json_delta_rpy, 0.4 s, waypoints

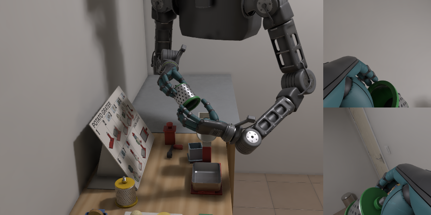R 397 84 341, 22 84 -50, 97 -16 16, 61, tips 15 10 124, 23 87 126, 6 86 125, -10 43 56. L 412 147 304, -22 -83 52, -97 26 0, 87, tips 15 4 124, 21 -97 126, 4 -98 125, -12 -98 122. Base. Camera 1344 772 749, -72 -59 -37, -62 78 -5

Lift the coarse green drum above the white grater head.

{"right": {"position": {"x": 0.0, "y": 0.0, "z": 0.2}, "grip": 0.49, "thumb": {"thumb_x": 1.2, "thumb_y": 22.8, "thumb_z": -3.0}, "index": {"index_x": -0.9, "index_y": -10.8, "index_z": -0.1}, "middle": {"middle_x": 0.2, "middle_y": -11.8, "middle_z": -1.8}, "ring": {"ring_x": 0.0, "ring_y": 0.1, "ring_z": 0.0}}, "left": {"position": {"x": 1.5, "y": 2.7, "z": -1.7}, "thumb": {"thumb_x": -0.2, "thumb_y": 0.8, "thumb_z": 0.2}, "index": {"index_x": 0.1, "index_y": -0.1, "index_z": 0.0}, "middle": {"middle_x": 0.0, "middle_y": -0.6, "middle_z": 0.0}, "ring": {"ring_x": 0.1, "ring_y": -0.2, "ring_z": 0.0}}}
